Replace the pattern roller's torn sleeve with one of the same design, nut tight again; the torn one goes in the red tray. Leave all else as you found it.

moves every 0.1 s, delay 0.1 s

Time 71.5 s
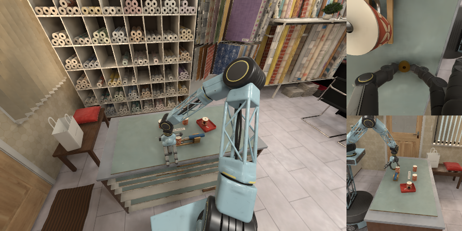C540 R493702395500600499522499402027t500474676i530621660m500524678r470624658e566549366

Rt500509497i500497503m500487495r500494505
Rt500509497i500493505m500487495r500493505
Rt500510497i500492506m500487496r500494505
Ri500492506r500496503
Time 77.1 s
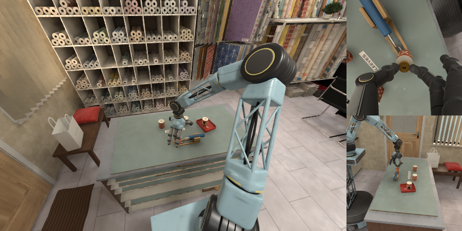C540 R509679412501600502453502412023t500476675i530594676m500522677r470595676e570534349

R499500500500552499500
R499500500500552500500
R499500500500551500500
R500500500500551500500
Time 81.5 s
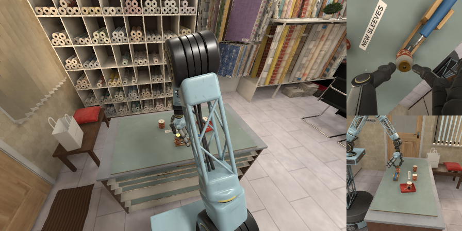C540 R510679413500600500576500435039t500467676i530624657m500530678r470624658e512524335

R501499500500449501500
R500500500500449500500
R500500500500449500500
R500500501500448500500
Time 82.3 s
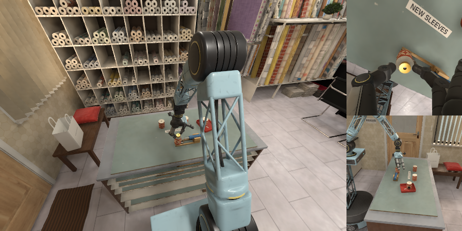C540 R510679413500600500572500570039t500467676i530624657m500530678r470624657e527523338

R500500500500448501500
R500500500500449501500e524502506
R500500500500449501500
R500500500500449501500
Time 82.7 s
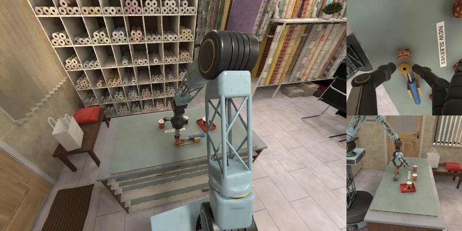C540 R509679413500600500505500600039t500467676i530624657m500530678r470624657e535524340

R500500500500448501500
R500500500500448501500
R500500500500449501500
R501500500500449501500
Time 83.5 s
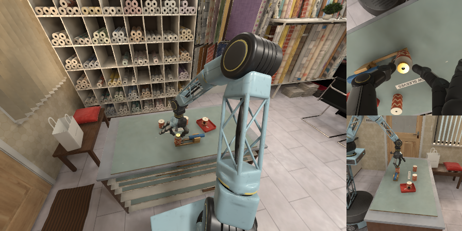C540 R509679413499600500401499514039t500467676i530624657m500530678r470624657e555528345

R500500500500449501500
R500501500500448501500
R500500501499448501500
R500500500499449501500e528517511
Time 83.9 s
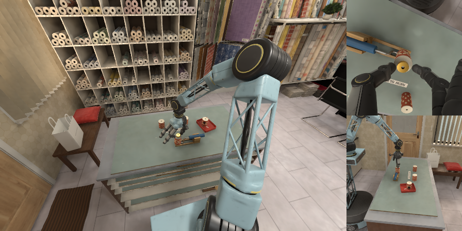C540 R509679413498600499418498443039t500467676i530624657m500530678r470624657e566532348

R500500500499449500500
R500501500500448500500
R499500500500449501500
R500500500500450501500e524520510
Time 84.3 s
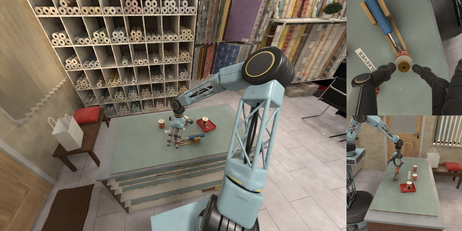C540 R509679413500600497478497402039t500467676i530624657m500530678r470624657e576539352

R500500500499451500500
R500501500499451500500
R499500500500452500500
R500500500500466500500
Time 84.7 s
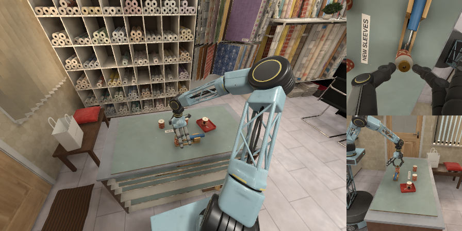C540 R509679413502600496547496412039t500467676i530624657m500530678r470624657e585547356

hold
R500500500500498500500
hold
Rt500501500m500499500
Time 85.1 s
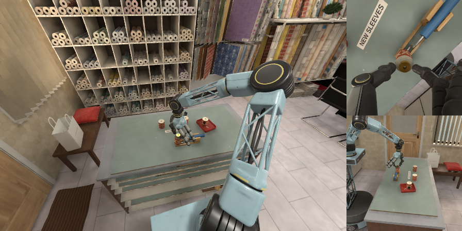C540 R510680413503600497572496430039t500467676i530624657m500530678r470624657e588550357

R500500500500501500500t500504500m500496500
R501500500500502500500t500508500m500495500
R501499500500502500500t500505500m500495500
Rt500505500m500495500
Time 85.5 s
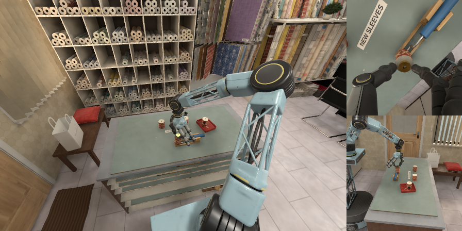C540 R510679413503600497571496429033t500471676i530624657m500527678r470624657e588550357

Rt500504500m500495500
Rt500503499m500495498r500500501
Rt500507498i500497503m500489496r500496504
R500500500500501500500t500511496i500492506m500482493r500493506
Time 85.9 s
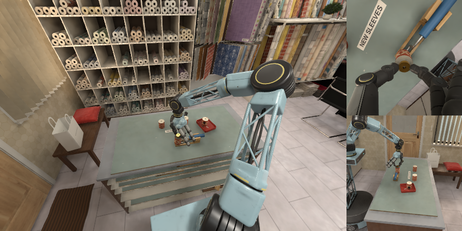C540 R510679413502600497570496429026t500475676i530624657m500524678r470625657e588549357

R500500500500516500500t500511496i500491508r500493506e496496498
R500500500500535500500t500512496i500492506m500482494r500492506
R500500500500547500500i500492506r500492506
R500500500500551500500i500492505r500492506
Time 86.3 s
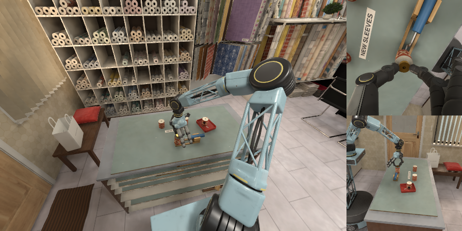C540 R510679413501600496544496410024t500476675i530615665m500522677r470615664e586547356

R500500500500552499500i500492505r500492505e480482492
R500500500500552499500i500492505r500492505
R500500500500551500500i500492505r500492504
R500500499500551500500i500493504r500492504
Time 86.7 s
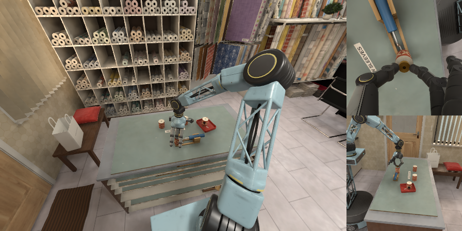C540 R510679413499600496472496404023t500476675i530605672m500522677r470606671e577540353

R500500499500552500500
R499500500500552500500i500497501r500493503
R499500500500551500500
R500500499500551500500i500497501r500496502
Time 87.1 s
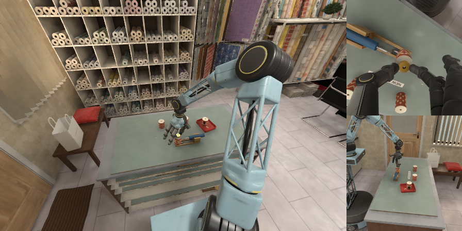C540 R510679413497600498414496448023t500476675i530599675m500522677r470597675e567533349

R500500499500551499500i500496501
R499500499500552499500e476490492
R499500500500552500500
R499500499500551500500
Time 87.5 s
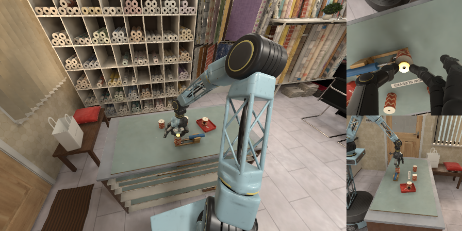C540 R510679413497600501402497519023t500475675i530594676m500522677r470595676e557528345

R499500499500550500500
R498501499500550500500
R499500500500549500500
R499500499499549499500
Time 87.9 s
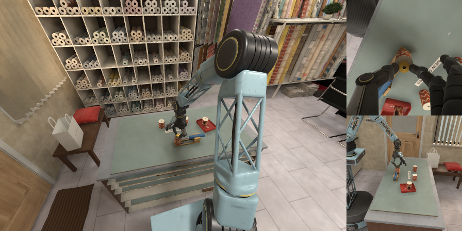C540 R510679413497600503439496579023t500476675i530594676m500522677r470595676e547524342

R499500499500549499500
R498501500500549499500
R499501500500549499500
R499501500500549500500
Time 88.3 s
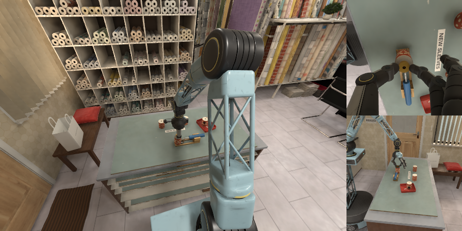C540 R510679414500600503505497600023t500476675i530594676m500522678r470595676e536523339

R499500499500550500500
R499500499500550499500
R499501499500551499500e479502498
R499501500500551499500
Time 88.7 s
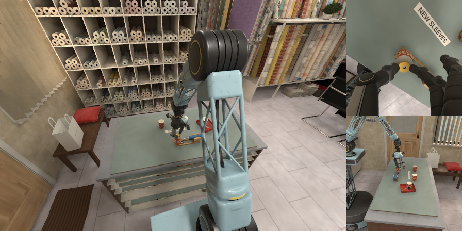C540 R510679413502600503570497572023t500476675i530594676m500522678r470595676e527523337

R500501500500552499500
R499501500499551499500
R499500500500551499500
R500500500500552500500
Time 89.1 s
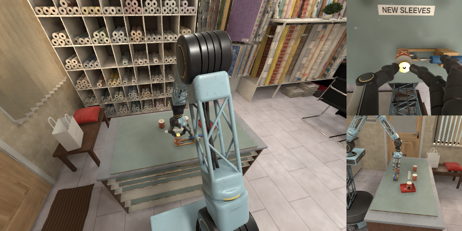C540 R510679413504600500600496506023t500476675i530594676m500522678r470595676e518524337

R500500499500553500500
R500501500500554499500
R500500501500554499500
R500500500500554499500e482505499
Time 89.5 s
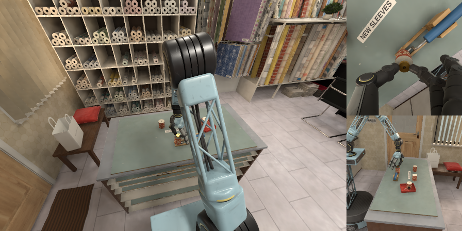C540 R510679413503600498576496435023t500476675i530594676m500522678r470595676e509525336

R500500500500554499500
R500500500500548499500t500508497m500488496
R500500500500530500500t500502499m500497499
R500500500500512500500t500499500m500501500e491503498
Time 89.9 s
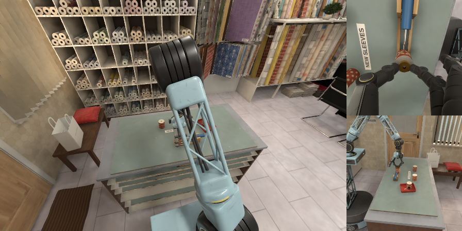C540 R510679413501600496515496401024t500476675i530594676m500522678r470595676e502527335

hold
R500500500t500499500m500501500
Rt500499500
Rt500496500i500502499m500503500r500502499
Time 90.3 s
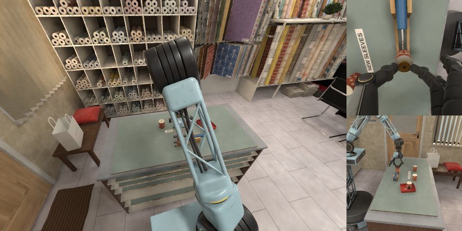C540 R510679413501600496511496401028t500474676i530594676m500525678r470595676e499528334

Rt500493500i500513494m500506500r500514493
Rt500494500i500517491m500505500r500517491
Rt500497500i500520488r500519488
R500500500500494500500i500517488r500515489
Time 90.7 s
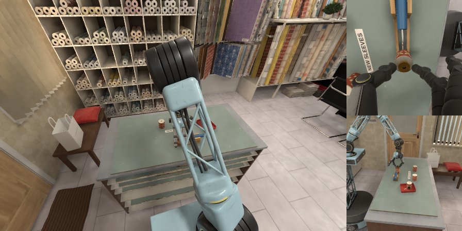C540 R510679413501600496511496401038t500468676i530608669m500529678r470608669e499528334

R500500500500474500500i500512491r500513490
R500500500500456501500i500508494
R500500500500447501500r500505496
R500500500500446501500i500502498
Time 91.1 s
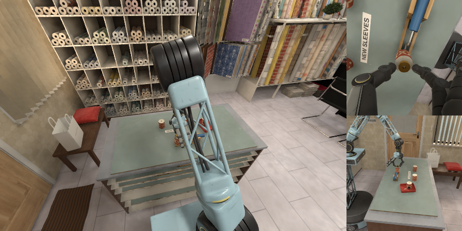C540 R510679413502600497551496414039t500468676i530624658m500530678r470623658e503527335

R500500499500446500500
R500500500500446500500i500501499
R500500499500447501500i500504496
R500500499500448501500
